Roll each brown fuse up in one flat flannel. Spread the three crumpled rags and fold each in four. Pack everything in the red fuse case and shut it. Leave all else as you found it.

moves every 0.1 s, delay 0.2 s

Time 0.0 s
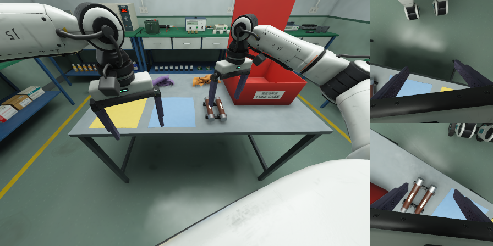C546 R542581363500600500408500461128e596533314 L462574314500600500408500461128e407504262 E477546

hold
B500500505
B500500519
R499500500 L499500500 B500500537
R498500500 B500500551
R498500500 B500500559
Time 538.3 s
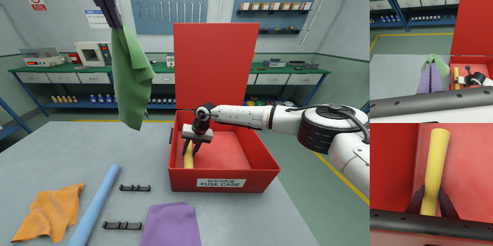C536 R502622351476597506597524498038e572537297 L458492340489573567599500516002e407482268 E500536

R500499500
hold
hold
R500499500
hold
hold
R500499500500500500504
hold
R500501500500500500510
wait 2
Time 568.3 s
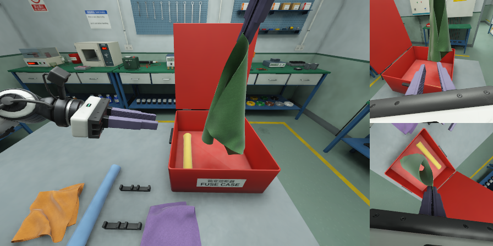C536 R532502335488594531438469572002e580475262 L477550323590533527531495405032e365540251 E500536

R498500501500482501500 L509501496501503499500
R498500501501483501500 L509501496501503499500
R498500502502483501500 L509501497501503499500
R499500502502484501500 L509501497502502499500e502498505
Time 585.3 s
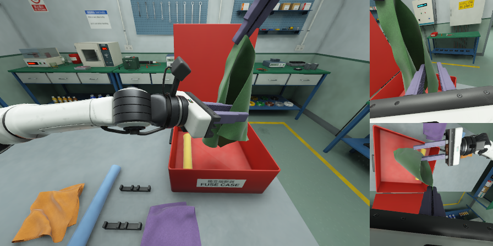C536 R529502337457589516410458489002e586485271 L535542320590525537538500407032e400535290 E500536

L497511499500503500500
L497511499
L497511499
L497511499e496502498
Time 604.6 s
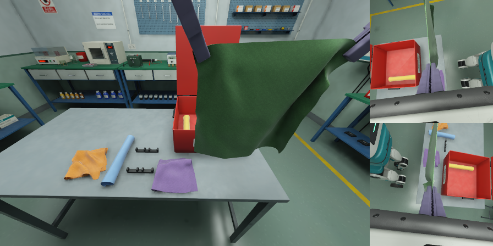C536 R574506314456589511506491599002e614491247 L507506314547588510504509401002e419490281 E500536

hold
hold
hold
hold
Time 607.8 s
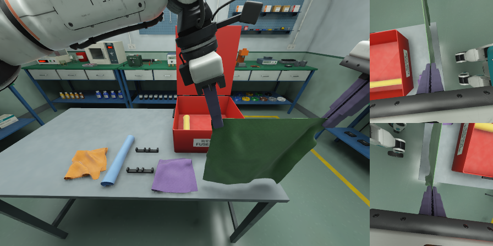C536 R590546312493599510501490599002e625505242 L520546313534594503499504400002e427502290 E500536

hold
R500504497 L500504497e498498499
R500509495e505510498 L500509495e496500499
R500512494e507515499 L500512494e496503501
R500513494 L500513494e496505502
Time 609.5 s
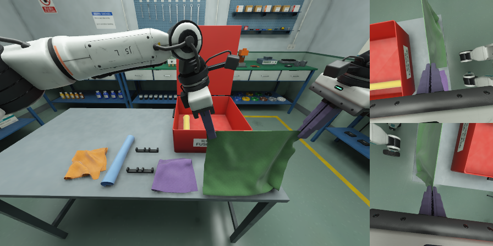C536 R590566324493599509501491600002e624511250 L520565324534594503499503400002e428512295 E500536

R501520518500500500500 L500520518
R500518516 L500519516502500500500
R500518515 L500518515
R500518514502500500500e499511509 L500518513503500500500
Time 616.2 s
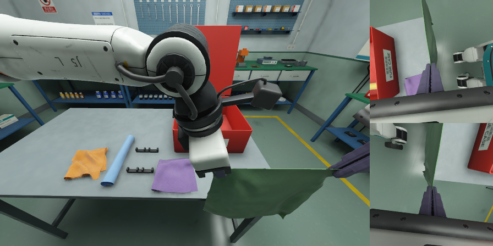C536 R590566291503598517501483598002e634528229 L520566292534593509499510401002e421502289 E500536

R500500524 L500501524
R500501525 L500501525
R500501526 L500501526
R500501525 L500501525
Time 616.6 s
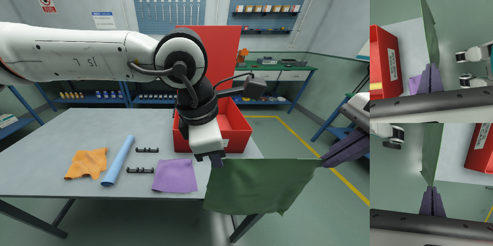C536 R590566300503599517501483599002e632521234 L520566301534593509499510401002e422505291 E500536

R500501524 L500502524
R501502523 L500502523
R500502523e493488512 L501501522501500500500
R500501522 L501501522
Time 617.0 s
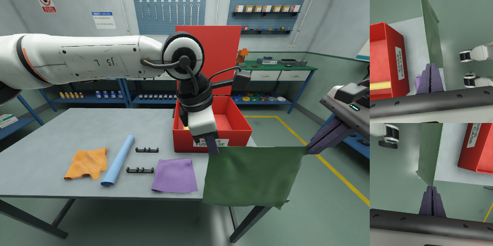C536 R590567311503599517501483599002e630517241 L520567312534593509499510401002e423508293 E500536

R500500522 L500502522502500500500
R500502522 L499502522
R500503521 L500502521502500500500
R500502520 L500502520
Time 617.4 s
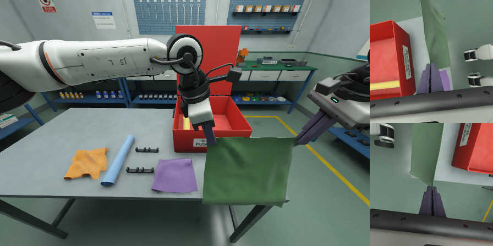C536 R590568321503599517501483599002e626512247 L520568322534593511499512401002e425511294 E500536

R500502519 L501502519
R500503518 L500503519502500499500
R501503517 L500504517
R500504516 L500504516
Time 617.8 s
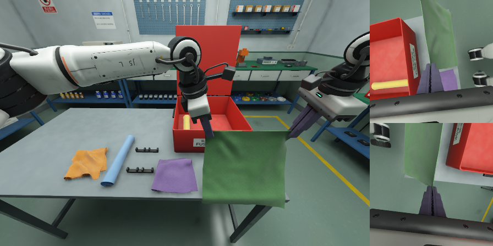C536 R590569330503599517501483599002e623510253 L520569331534593512499513401002e428513295 E500536

R500506515 L500505515
R500507514 L500507514
R500507513e494497509 L500508513
R500507511 L501507511
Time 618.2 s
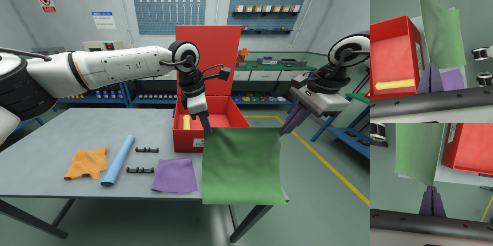C536 R591571337503599517501483599002e620510258 L520571338535593513499514401002e430515296 E500536

R500506508 L501505508
R501504504 L500504504
hold
R500499500
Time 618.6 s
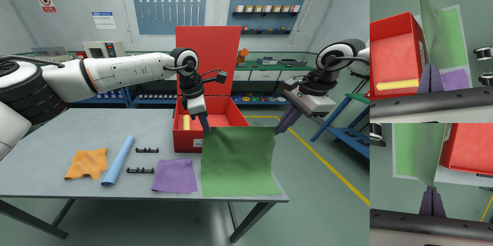C536 R591574341503598517501483599002e618510261 L520574342535593513499514401002e431518297 E500536

hold
hold
hold
hold
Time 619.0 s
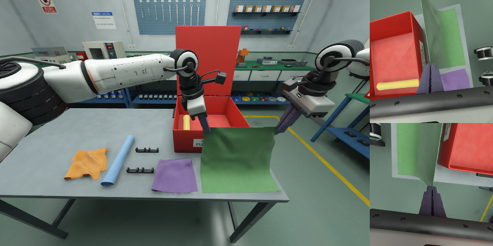C536 R591574341503598517501483598002e618510261 L520574342535593513499514401002e431518297 E500536

hold
hold
R500506502 L500505501
R500512504 L500512502
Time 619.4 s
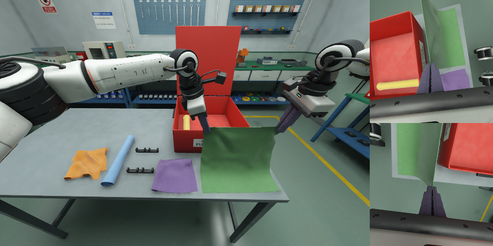C536 R591574341503598517501483598002e618510261 L520574342535593513499514401002e431518297 E500536

R500517505 L500517502
R500519505 L500518502
R500519505 L500519502
R500519504 L500519502
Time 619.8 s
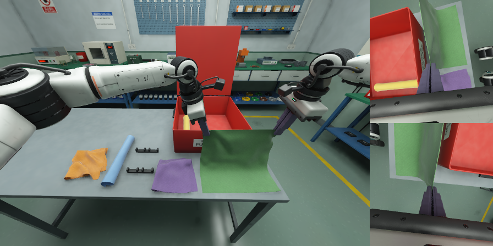C536 R591581343503598517501483599002e618512263 L520581343535593513499514401002e431521297 E500536

R500519503 L500519502
R500519502 L500519501e501505501
R500518500502500500500 L500518499501500500500
R500517498504500500500 L500517498503500501500
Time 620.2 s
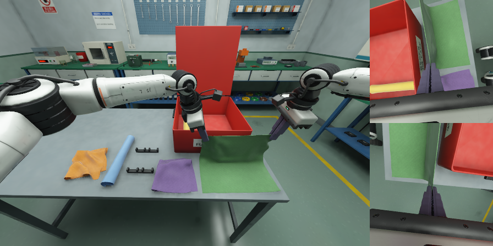C536 R591589345503598517501483599002e618515264 L520589344535593513499514401002e431524298 E500536

R501516496506500501500e512512488 L499516496506499501500
R501516494507499501500e514514485 L500516494508500500500
R501515492507499501500 L500515492508500500500
R500514491507500501500 L499514491508500501500
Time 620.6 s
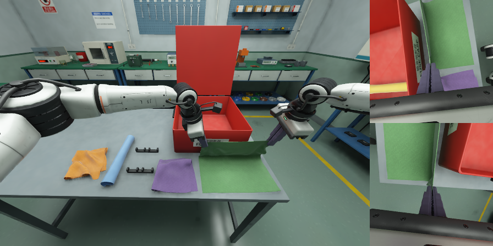C536 R591597343503597525501475597002e622519260 L520597342534592521499522403002e429525298 E500536

R500513489506500501500 L500512490507500500500
R500511488505500501500 L500510488506500500500
R500509485505500501500 L500509485505500501500
R500509482505500501500e512518477 L500508482505500501500
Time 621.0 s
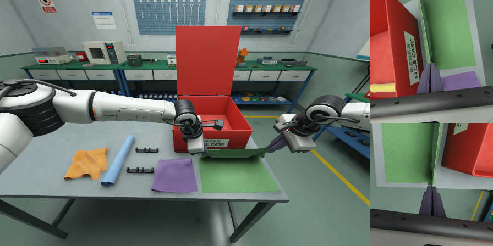C536 R591602338502594534501466594002e627524252 L520602337534589530499533405002e427524298 E500536

R500508481505500501500e511518476 L500508480505500500500
R500509480504500500500 L500509480505500500500
R500509481504499500500 L499509481504500500500
R500510481503500500500 L499510482504500501500
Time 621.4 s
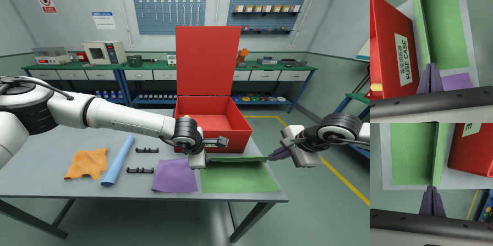C536 R591606330501591541501459591002e632531242 L520606329534586537499540408002e427523297 E500536

R500512482503500501500 L500512483504500501500
R500514484503500500500 L500514483503500500500
R500515484503500500500 L500515483503500500500
R500516484502500500500 L500516484503500500500
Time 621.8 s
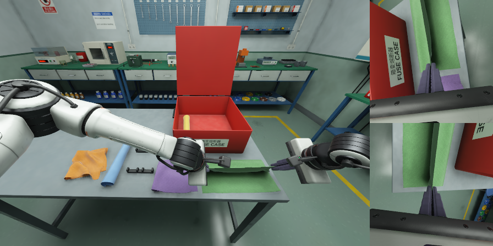C536 R591611322500589546501454589002e634535233 L520611321533584542499545411002e428526298 E500536

R500516485502500500500 L500517485503500500500
R500515486502500500500 L500516486502500500500e506510502
R500514488502500500500e501506488 L500513488502500500500e507508501
R500510491e501506490 L499510491
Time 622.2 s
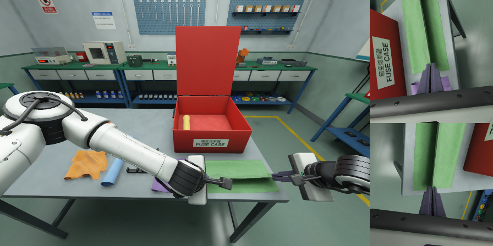C536 R591619316501587548501452587002e635538226 L520619314533583545499549413002e431532299 E500536

R500506495 L500506495501500500500
R500501499
hold
hold
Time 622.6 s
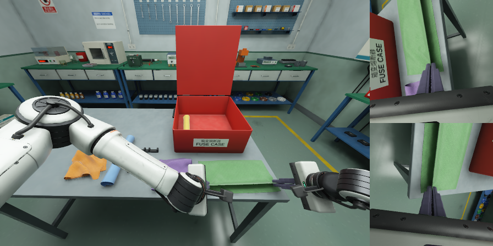C536 R590621313501587549501451587002e635539224 L520621312533582547499550413002e433533299 E500536

R500500500501500500500
hold
L499499501
hold
hold
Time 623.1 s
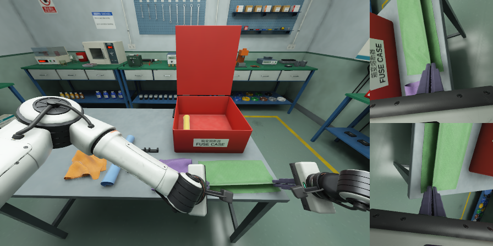C536 R590621313501587550501450587002e635539224 L520621312533582547499550413002e432533299 E500536

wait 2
R500500498500500500514 L500500498500500500514
R500500497500500500528 L500500496500500500528
R500500496 L500500495
R500499494 L500499495
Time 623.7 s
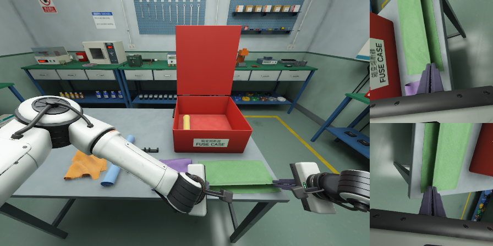C536 R590621312501587550501450587002e635539223 L520621311533582547499550413002e432533299 E500536

R500496492 L499496492
R500491489 L498492489
R500485486 L496486487
R500480485 L494481486
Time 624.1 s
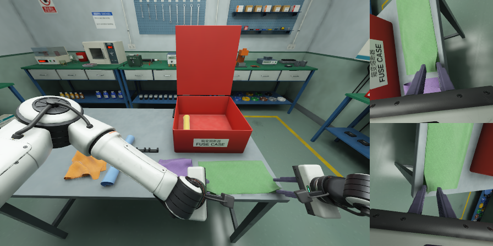C536 R590619309501587550501450587030e635540218 L519619308533582547499550413030e432532299 E500536

R500479488 L493480488
R500480492499500500503 L493480492
R499482497499499500500 L491482497499500501500e490483497
R497484501498497499507 L491483501498500501500e488482496
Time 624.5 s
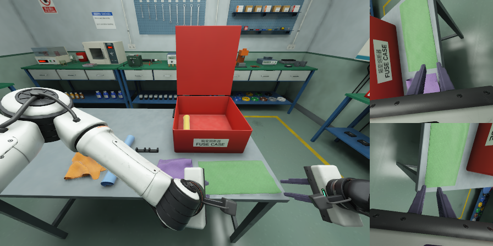C536 R590610304501587550501450587030e634542210 L516610303533582547499550413030e430527298 E500536

R495485504496496498500 L490484503496500501500e483484495
R494485506494494498503 L488484504495501501500e479484493
R492485507493492498500 L486484505494502501500e477484491
R491485507493491498503 L486484505493501501500
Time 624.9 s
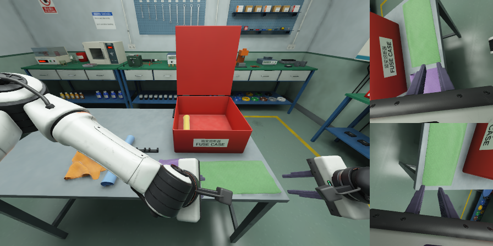C536 R588603305499589545494455589040e635541215 L511603304533584542498546411030e422520296 E500536

R491486508492491498500 L486484506493501501500
R491487509492490498504 L487485506493501502500
R490488508493490499500 L488486507493501502500
R491489507493491499503 L489488505493501502500
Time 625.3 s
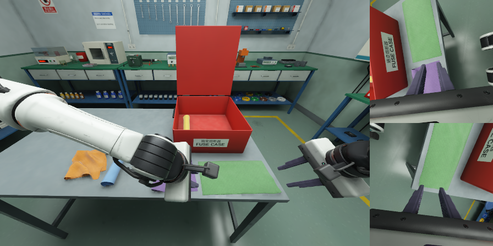C536 R584597308496594534480466592047e635536228 L505596306532589533495536407030e413514292 E500536

R493491506494493499500 L490490504494501501500
R495493505496495500500 L492492504496501501500
R497496502498497500500
hold
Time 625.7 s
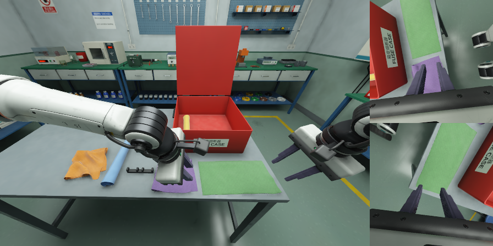C536 R581593311494597525469475592050e633532236 L501591308530592524493528404030e407513289 E500536

L500500500
hold
R500501501500499500503
R497503502500496499500
R494505503499492498504
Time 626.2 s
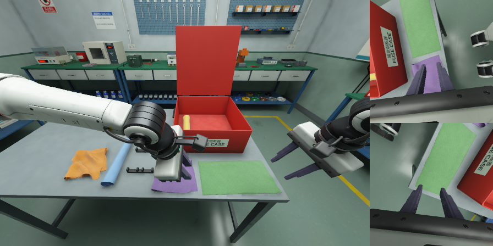C536 R581592311494597524468475592050e633531237 L501591308530592524493527404030e407513289 E500536

R491507504499489497500
R490508504499487496506
R490508505498486496500
R489509506498485496500
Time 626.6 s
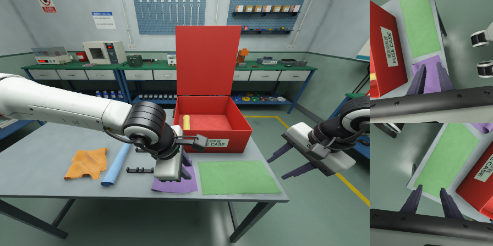C536 R578595312494597522455478587056e632530242 L501591308530592524493527404030e407513289 E500536

R488510505498484496500
R488510505498483496504
R487509506498483496500
R487510506498483496500
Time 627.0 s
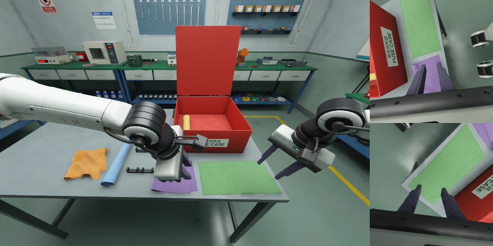C536 R573599315496598517435484574060e629528251 L501591308530592524493527404030e407513289 E500536

R487510506498482497500
R487511506498482497504
R487510506498483497500
R487510506498483497500
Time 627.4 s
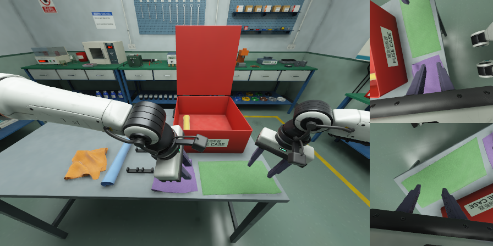C536 R567603317497599513416490554064e624528260 L501591308530592524493527404030e407513289 E500536

R487510506498483498500e488498517
R488509505498484498504e488498516
R489508505498485498500e488499515
R489508505498486498500
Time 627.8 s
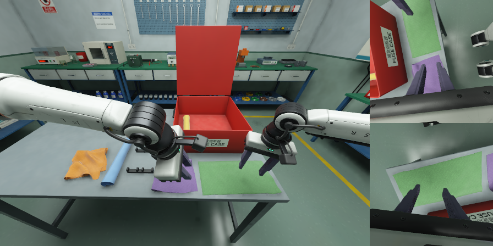C536 R562608320498600509405496531068e619528268 L501591308530592524493528404030e407513289 E500536

R491508505498488499500
R492507504498489499504
R493505503499490499500
R494504502499492499500
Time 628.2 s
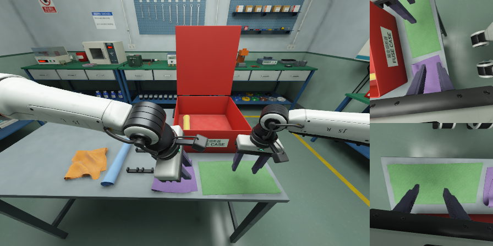C536 R557612322499600505401499511072e614528273 L501591308530592524493527404030e407513289 E500536

R497503501
R499501501500499500500
hold
hold
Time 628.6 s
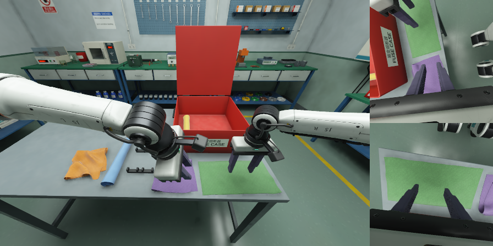C536 R555613323500600503400500501072e612529275 L501591308530592524493527404030e407513289 E500536

R500504500
R500509501499499500500
R500513501498498500500
R499515501
R499515502499499500500
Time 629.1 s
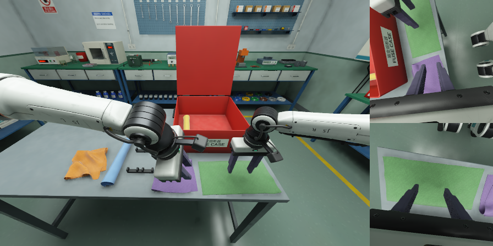C536 R555616323500600503400500500072e612530276 L501591308530592524493527404030e407513289 E500536

R500514501499499500500
R500512501499499500500
R500510501
R500508500
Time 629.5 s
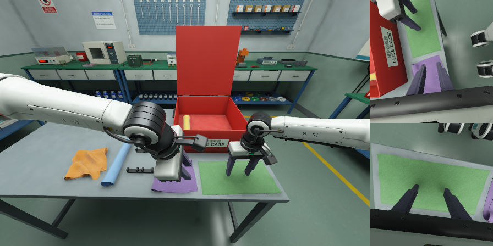C536 R555622324500600500400500498072e610533278 L501591308530592524493527404030e407513289 E500536

R500506500
R500504500
R500503500
hold
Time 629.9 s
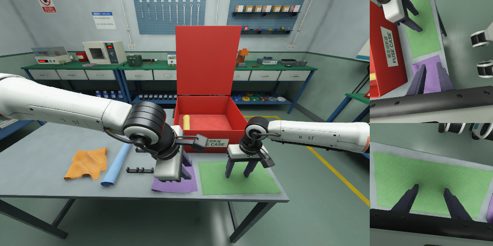C536 R555625324500600500400500498072e610535278 L501591308530592524493527404030e407513289 E500536

R500502500500500500490
R500502500500499500490
R500502500500499500490
hold
hold
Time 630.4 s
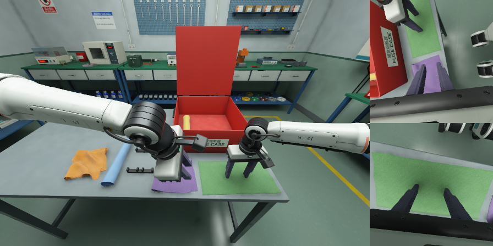C536 R555625324500600500400500497072e610535278 L501591308530592524493528404030e407513289 E500536

hold
R500502500499500500491
hold
R500502499500500500500
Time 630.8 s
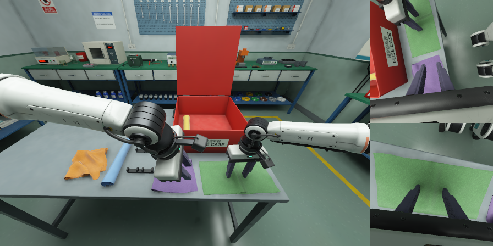C536 R555625324500600500400500497062e610535279 L501591308530592524493527404030e407513289 E500536

hold
hold
hold
R500502499500500500490
R500502499500500500490
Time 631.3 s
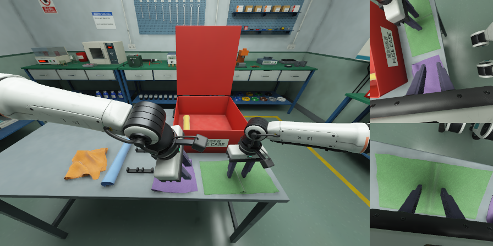C536 R555625324500600500400500497053e610535278 L501591308530592524493527404030e407513289 E500536

hold
hold
R501502500499500500493
hold
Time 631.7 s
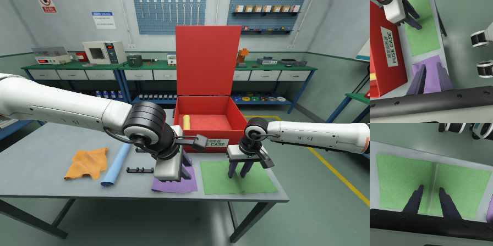C536 R555625324500600501400500497044e610535278 L501591308530592524493527404030e407513289 E500536

hold
hold
R500502499500500500490
R500502499500500500490
hold
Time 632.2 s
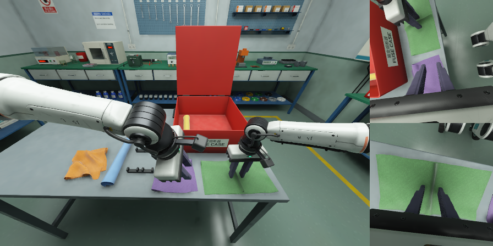C536 R555625324500600500400500497028e610535278 L501591308530592524493527404030e407513289 E500536

hold
hold
hold
R500502499500500500503
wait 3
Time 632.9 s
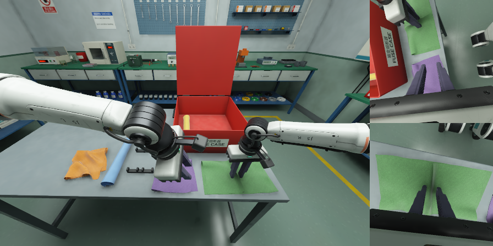C536 R555625324500600501400500498028e610535278 L501591308530592524493527404030e407513289 E500536

hold
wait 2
R501502500499500500510
hold
hold
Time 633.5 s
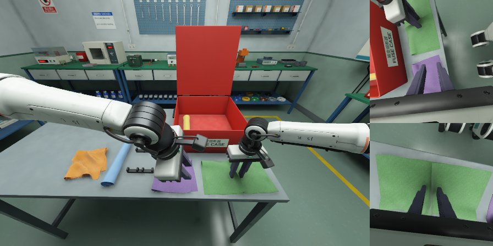C536 R555625324500600500400500498040e610535278 L501591308530592524493527404030e407513289 E500536

hold
R500502499500500500511
hold
hold
hold
